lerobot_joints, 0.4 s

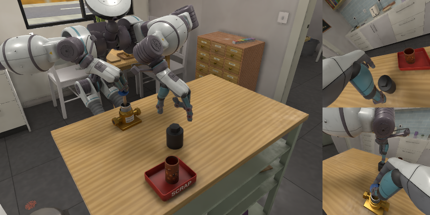R joints 3 98 47 132 98 -51 53, 588 -244 1035, -6 49 -87, 99 11 0, 3, tips 23 39 153, 24 69 155, 9 56 79. L joints 145 2 -101 75 75 -87 94, 846 -192 997, -1 -1 -100, -93 -36 2, 68, tips 21 2 153, 21 -118 155, 8 -55 93. Torso joints 292. Camera 1337 -715 1463, -63 58 -52, 69 72 -3
{"right_j1.pos": 3.4, "right_j2.pos": 97.7, "right_j3.pos": 46.7, "right_j4.pos": 131.6, "right_j5.pos": 97.6, "right_j6.pos": -50.7, "right_j7.pos": 53.2, "right_grip.pos": 3, "right_thumb_x.pos": 22.6, "right_thumb_y.pos": 38.7, "right_thumb_z.pos": 153.0, "right_index_x.pos": 24.4, "right_index_y.pos": 69.5, "right_index_z.pos": 154.7, "right_middle_x.pos": 8.8, "right_middle_y.pos": 55.7, "right_middle_z.pos": 78.7, "left_j1.pos": 144.5, "left_j2.pos": 1.9, "left_j3.pos": -101.4, "left_j4.pos": 75.0, "left_j5.pos": 75.0, "left_j6.pos": -86.6, "left_j7.pos": 94.2, "left_grip.pos": 57, "left_thumb_x.pos": 21.5, "left_thumb_y.pos": 2.3, "left_thumb_z.pos": 153.1, "left_index_x.pos": 21.4, "left_index_y.pos": -117.8, "left_index_z.pos": 154.7, "left_middle_x.pos": 8.4, "left_middle_y.pos": -54.6, "left_middle_z.pos": 92.8, "t1.pos": 291.7}

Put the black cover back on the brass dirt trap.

{"right_j1.pos": 1.4, "right_j2.pos": 96.5, "right_j3.pos": 44.1, "right_j4.pos": 132.8, "right_j5.pos": 93.5, "right_j6.pos": -47.6, "right_j7.pos": 53.8, "right_grip.pos": 0, "right_thumb_x.pos": 25.8, "right_thumb_y.pos": 55.8, "right_thumb_z.pos": 147.9, "right_index_x.pos": 27.4, "right_index_y.pos": 52.8, "right_index_z.pos": 148.9, "right_middle_x.pos": 8.8, "right_middle_y.pos": 54.9, "right_middle_z.pos": 78.9, "left_j1.pos": 144.6, "left_j2.pos": 1.8, "left_j3.pos": -101.6, "left_j4.pos": 75.2, "left_j5.pos": 74.6, "left_j6.pos": -86.6, "left_j7.pos": 94.5, "left_grip.pos": 57, "left_thumb_x.pos": 21.5, "left_thumb_y.pos": 2.3, "left_thumb_z.pos": 153.1, "left_index_x.pos": 21.5, "left_index_y.pos": -118.0, "left_index_z.pos": 154.7, "left_middle_x.pos": 8.4, "left_middle_y.pos": -53.9, "left_middle_z.pos": 92.2, "t1.pos": 291.8}
